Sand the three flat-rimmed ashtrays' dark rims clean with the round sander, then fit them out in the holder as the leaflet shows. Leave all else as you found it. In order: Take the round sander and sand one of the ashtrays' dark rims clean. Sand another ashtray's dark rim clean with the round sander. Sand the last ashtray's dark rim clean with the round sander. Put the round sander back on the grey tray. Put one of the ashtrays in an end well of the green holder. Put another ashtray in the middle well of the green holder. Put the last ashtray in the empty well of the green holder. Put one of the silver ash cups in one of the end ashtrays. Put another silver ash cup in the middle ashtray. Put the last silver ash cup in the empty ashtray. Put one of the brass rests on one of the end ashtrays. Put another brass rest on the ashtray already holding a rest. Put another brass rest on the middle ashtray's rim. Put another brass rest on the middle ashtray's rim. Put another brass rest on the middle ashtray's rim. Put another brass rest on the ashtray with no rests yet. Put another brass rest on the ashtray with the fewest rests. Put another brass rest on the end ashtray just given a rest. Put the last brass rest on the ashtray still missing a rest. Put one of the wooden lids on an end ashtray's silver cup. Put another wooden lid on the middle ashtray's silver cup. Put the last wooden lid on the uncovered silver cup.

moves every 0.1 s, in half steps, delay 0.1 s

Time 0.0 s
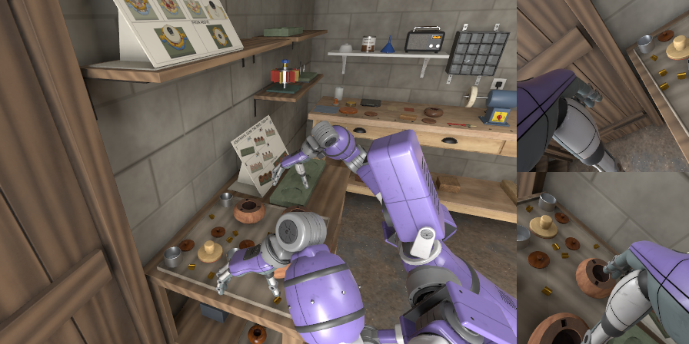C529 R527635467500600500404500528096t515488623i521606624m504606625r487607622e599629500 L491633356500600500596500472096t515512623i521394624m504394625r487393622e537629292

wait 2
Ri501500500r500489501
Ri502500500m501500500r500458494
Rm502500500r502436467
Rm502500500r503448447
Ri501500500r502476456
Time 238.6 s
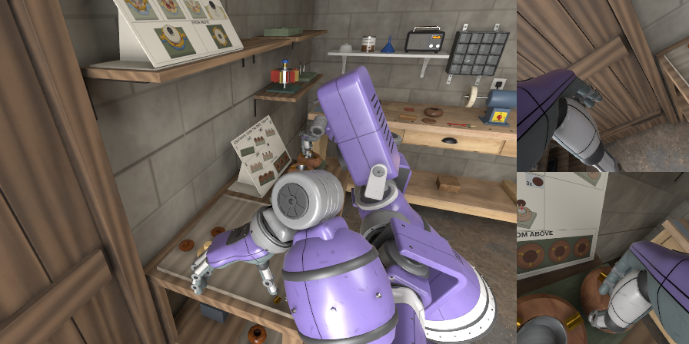C529 R559657571499600501482499598014t515527624i515568626m506544574r490540566e631619511 L487598330500600500597500476096t515512623i521394624m504394625r487393622e533607281

R471498437499462501500
R475500439497464500500
R474500440499464499500
R474500440500462500500e513508491
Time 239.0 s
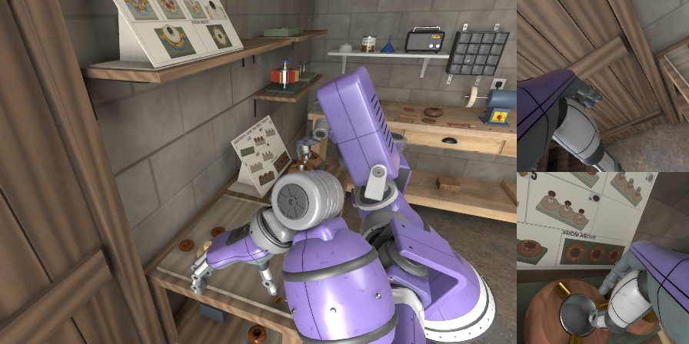C529 R554657559499600501459499591015t515527624i515568626m506544574r490540566e635619508 L487598330500600500597500476096t515512623i521394624m504394625r487393622e533607281

R474500438499462501500e507510493
R474500438499462501500e506506495
R474500438499462501500e504504496
R475502436499462501500e504502496
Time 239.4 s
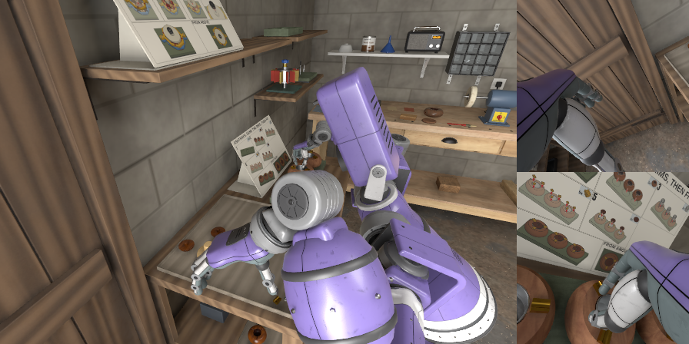C529 R548657545499600501433499574015t515527624i515568626m506544574r490540566e637620507 L487598330500600500597500476096t515512623i521394624m504394625r487393622e532607281

R477502438499464499500e500500500
R477500438499462499500e497502503
R475500436500462500500e497502503
R477500438499464501500e496504504
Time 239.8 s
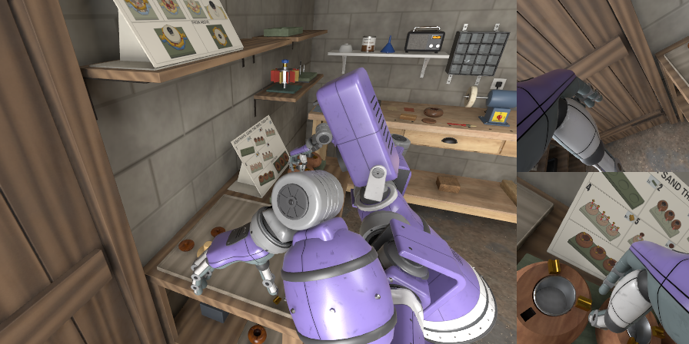C529 R543657531499600500415499553015t515527624i515568626m506544574r490540566e637621507 L487598330500600500597500476096t515512623i521394624m504394625r487393622e532607282

R475502436499462501500
R477500438500462500500
R477502435500462500500
R478504436499462499500
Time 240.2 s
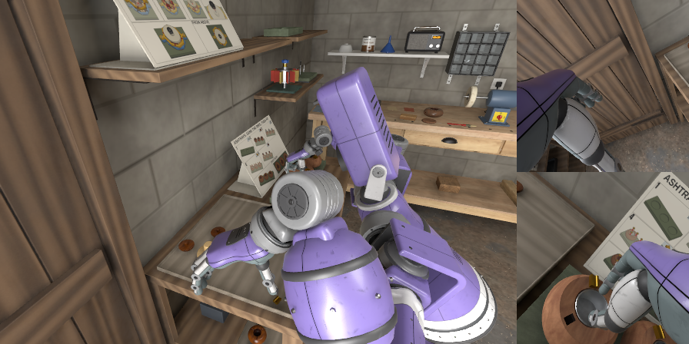C529 R538658520499600500405499531015t515527624i515568626m506544574r490540566e636621508 L487598330500600500597500476096t515512623i521394624m504394625r487393622e533607281

R478506436499462499500e479506516
R480508435500462500500
R480506435499464501500
R480508435497462500500
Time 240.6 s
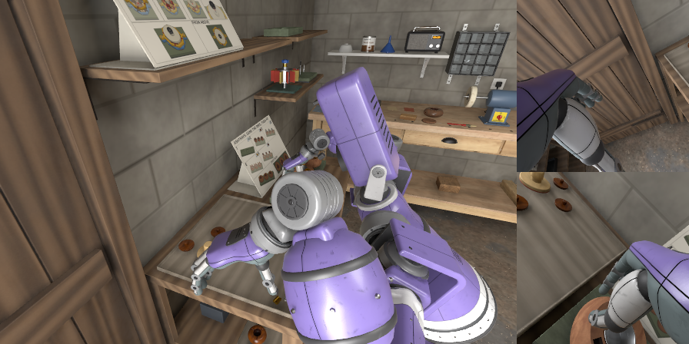C529 R533659504499600500400499501015t515527624i515568626m506544574r490540566e631621511 L487599330500600500597500476096t515512623i521394624m504394625r487393622e532607281

R480508435500462500500
R480508435500462500500
R481506434500462500500
R482506435500464500500
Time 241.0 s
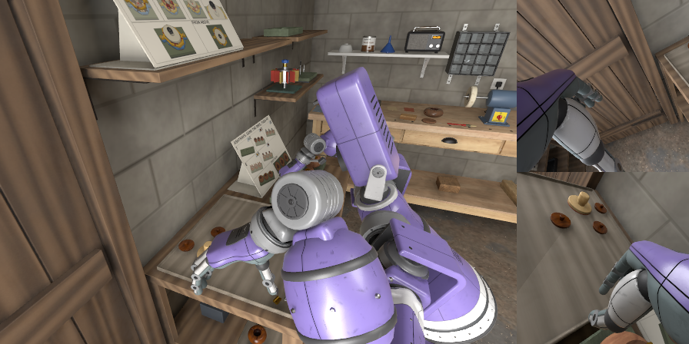C529 R529660490500600500404500473015t515527624i515568626m506544574r490540566e624620515 L487598330500600500597500476096t515512623i521394624m504394625r487393622e532607281

R482508438499464501500
R481508437497462500500
R482508435500462500500
R484506434500462500500
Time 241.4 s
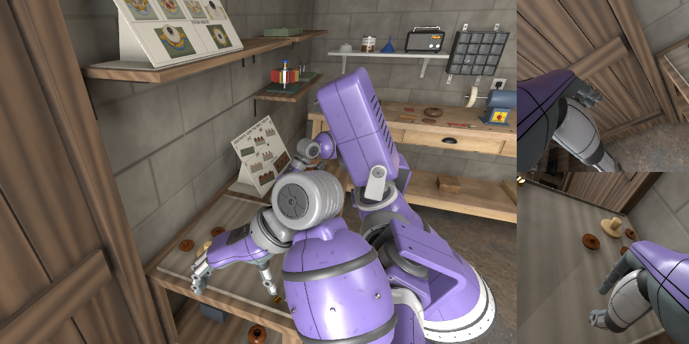C529 R526662479499600499413499451015t515527624i515568626m506544574r490540566e613619519 L487598330500600500597500476096t515512623i521394624m504394625r487393622e532607281

R484506434500464500500
R484506434500464500500
R482508435500462500500
R484508434499462501500e420494504
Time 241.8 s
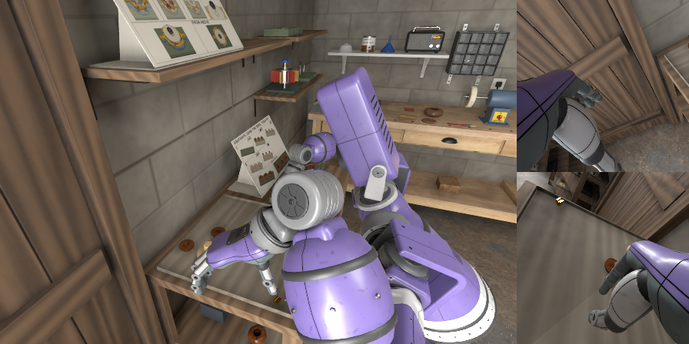C529 R522663463500600500432500427015t515527624i515568626m506544574r490540566e599618522 L487598330500600500597500476096t515512623i521394624m504394625r487393622e532607281

R486506440499466501500e426492499
R492504464500478500500
R498502486
hold
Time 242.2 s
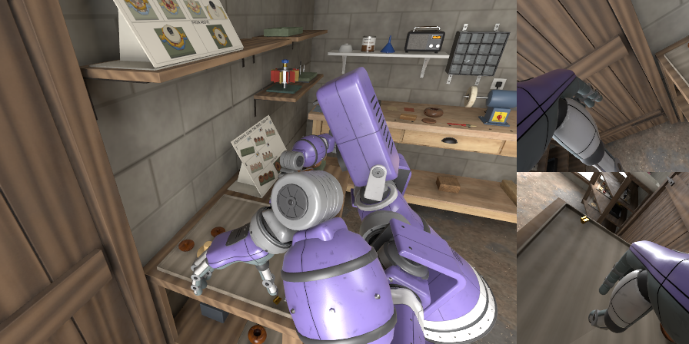C529 R519665451500600500451500413015t515527624i515568626m506544574r490540566e584617522 L487599330500600500597500476096t515512623i521394624m504394625r487393622e532607281

hold
R494504473500486500500
R488506444500470500500
R484508434500464500500
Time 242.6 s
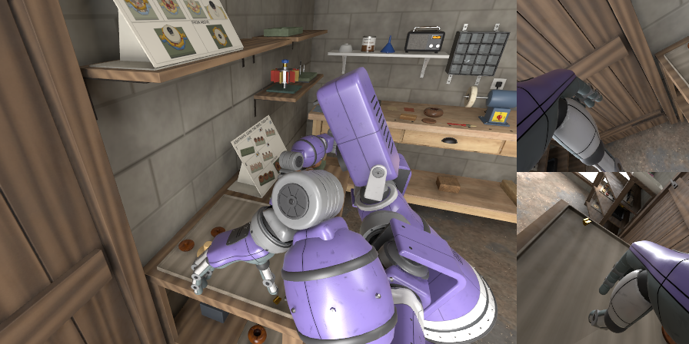C529 R519665449500600500455500411015t515527624i515568626m506544574r490540566e581617522 L487598330500600500597500476096t515512623i521394624m504394625r487393622e532607282

R487508431500462500500
R488506433500462500500e415498474
R488506433499462501500e417498467
R488508433499462501500e417502461
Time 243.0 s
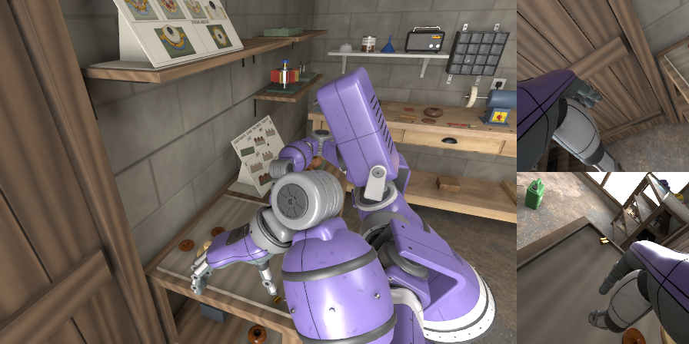C529 R516666435500600500480500402015t515527624i515568626m506544574r490540566e562617517 L487598330500600500597500476096t515512623i521394624m504394625r487393622e533607281

R488510433500462500500e416506454
R488506433500464500500e419506449
R490506431500462500500e423508443
R490508434499462501500e430510442
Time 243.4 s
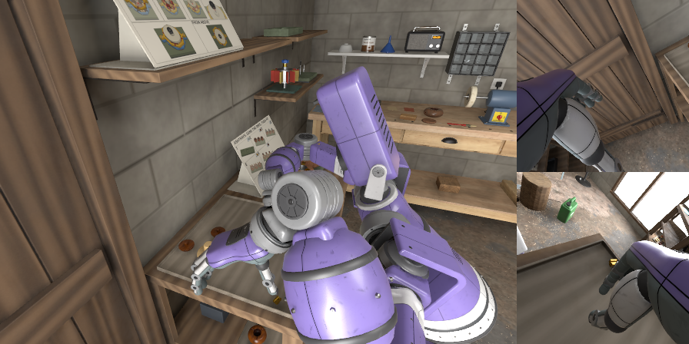C529 R513668421500600500508500400015t515527624i515568626m506544574r490540566e545618508 L487598330500600500597500476096t515512623i521394624m504394625r487393622e533607281

R490508434499464501500
R491510433500464500500
R491508430500462500500
R491508430500462500500
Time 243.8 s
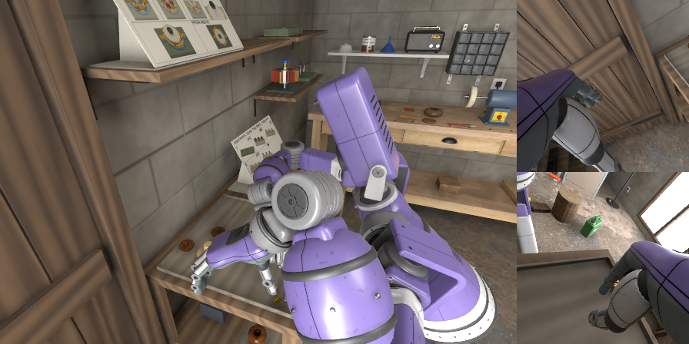C529 R511670406500600500535500406015t515527624i515568626m506544574r490540566e530620495 L487598330500600500597500476096t515512623i521394624m504394625r487393622e532607281

R491508430500462500500e449506419
R492510434500464500500
R492508440500468503500
R494506452499474501500
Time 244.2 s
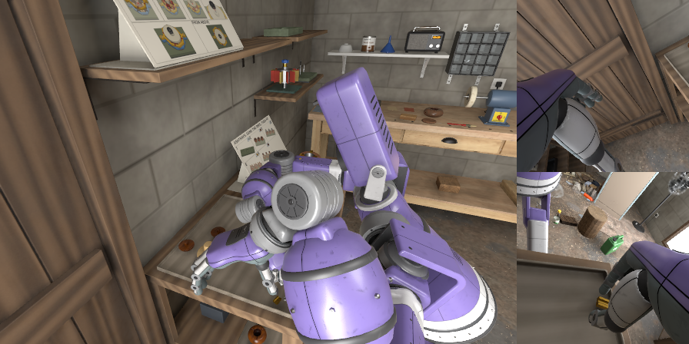C529 R509672392501600500559500419015t515527624i515568626m506544574r490540566e519623477 L487599330500600500597500476096t515512623i521394624m504394625r487393622e532607282

R498504464500482500500
R500502482500490500500
hold
hold
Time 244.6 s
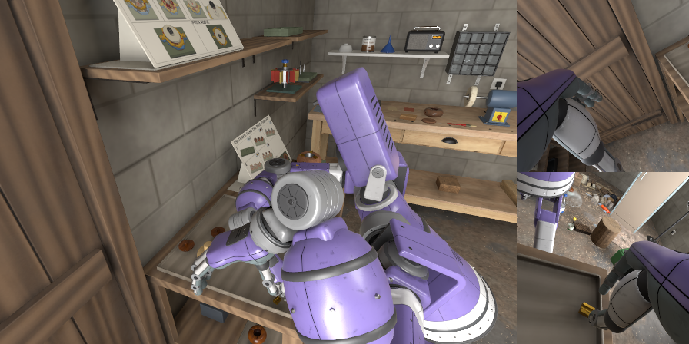C529 R509672384501600500570500429015t515527624i515568626m506544574r490540566e515624467 L487598330500600500597500476096t515512623i521394624m504394625r487393622e532607282

hold
R499524501
R499544501e501518499
R500546500
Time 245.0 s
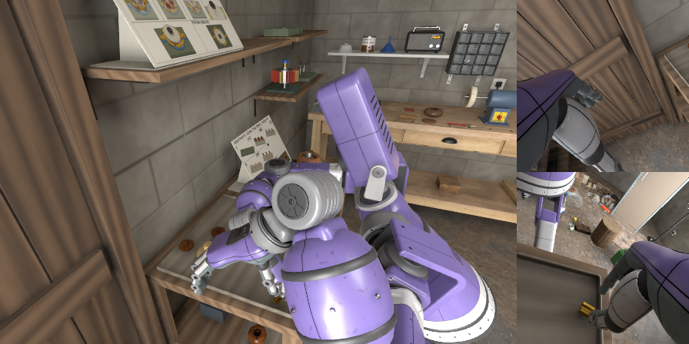C529 R509674384500600500571500429015t515527624i515568626m506544574r490540566e515625467 L487598330500600500597500476096t515512623i521394624m504394625r487393622e532607282

R500534500t500503500i500496500
R500524500t501505499i501494499m500500499
R500516500t500502500i500497500m500499500
Rm500499500
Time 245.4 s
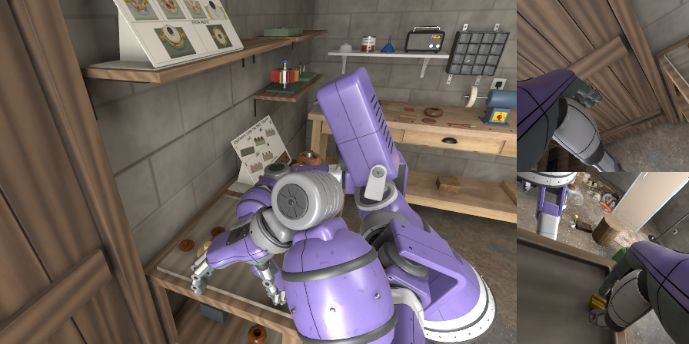C529 R509682384500600500570500429011t515529624i515565626m506544574r490540566e516629466 L487599330500600500597500476096t515512623i521394624m504394625r487393622e533607281

Rm500500501
R500500500t500501500i500497500m500501500
Rt500505500i500494500
Ri501493500
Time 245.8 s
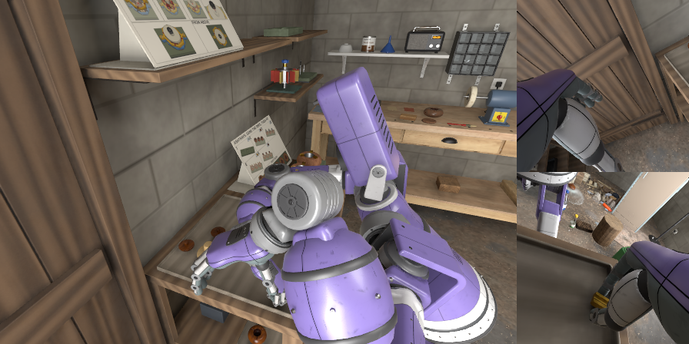C529 R509683384500600500570500429009t515529624i515563626m506543574r490540566e516630466 L487598330500600500597500476096t515512623i521394624m504394625r487393622e533607281

Rt500504500i501493500
Rt500501500i500497499
Rt501505498i501493497m500500499r500500499
Rt501510497i502490496m500500497r500500497
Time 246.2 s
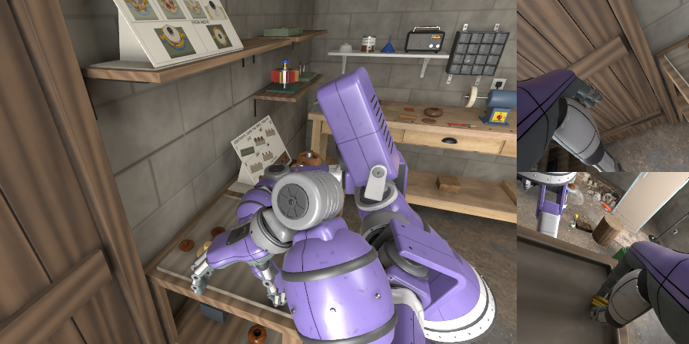C529 R509683384500600500570500429005t515532625i516559626m506544574r490540566e516630466 L487598330500600500597500476096t515512623i521394624m504394625r487393622e533607281

Rt501513496i502489496
Rm500500497r500500497
Rm500500497r500500497
Rm500500497
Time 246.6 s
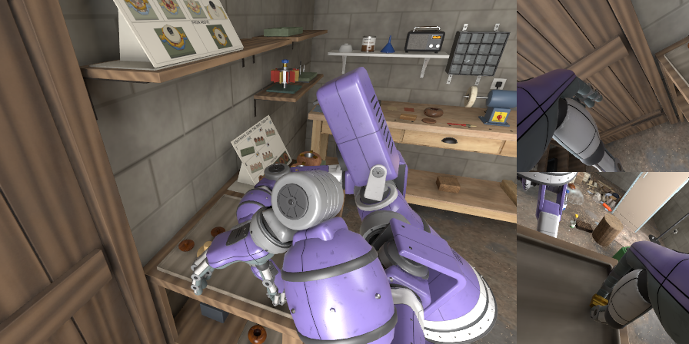C529 R509683384500600500570500429003t515533624i516558625m506544571r490540563e516630466 L487598330500600500597500476096t515512623i521394624m504394625r487393622e533607281

Rm500500497r500500497
hold
R500498500m500500497r500501497
R501482501
R500468503
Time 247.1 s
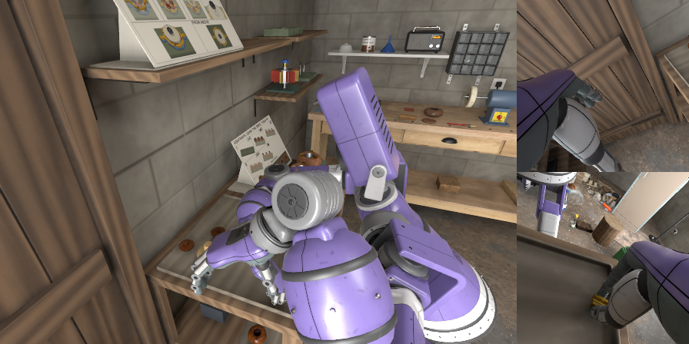C529 R509683384500600500570500429004t515533624i516558625m506544568r490540559e516630466 L487598330500600500597500476096t515512623i521394624m504394625r487393622e533607281

R501470507500504500500t502512497m500500497r500501498
R505476517500508500500
R514478549500520500500e522478564
R521476578500530500500e541474600
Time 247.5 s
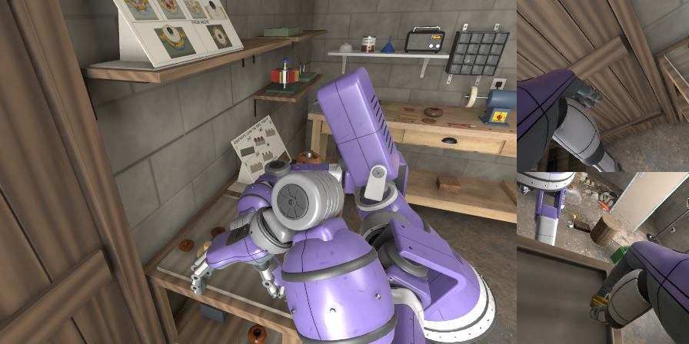C529 R509677386500600500568500427004t515533624i516558625m506544564r490542556e516627469 L487599330500600500597500476096t515512623i521394624m504394625r487393622e533607281

R524474596500536500500e557480612
R526476598500538500500e571482613
R527476599500538500500e583480608
R527478596500538497500e591482599
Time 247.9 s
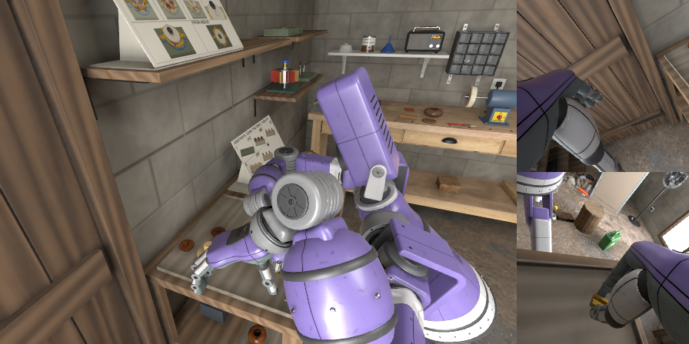C529 R514672404499600500548500413003t515533624i516558625m506544563r490542556e528622491 L487598330500600500597500476096t515512623i521394624m504394625r487393622e533607281

R526478595500536497500e598486589
R526480598501538499500e607488578
R526482598501538499500e615490569
R527482596500538500500e620494556
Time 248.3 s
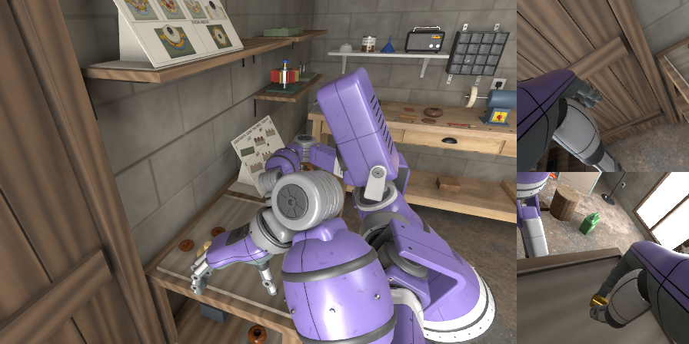C529 R519667425499600500522500403003t515533624i516558625m506544563r490542556e549619511 L487598330500600500597500476096t515512623i521394624m504394625r487393622e533607281

R526484598500536500500e625498547
R526482598501538499500e627494534
R526484598500538497500
R526486595500538497500
